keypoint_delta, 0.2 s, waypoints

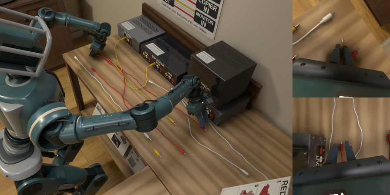R 276 935 721, 38 87 -32, -65 1 -76, 23. L -311 978 1261, -48 87 12, 23 -1 97, 11. Base. Camera 993, 1 73 68, 100 -2 0

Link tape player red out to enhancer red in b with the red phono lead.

R500500501500500499500500499 L500496501498500490503500511
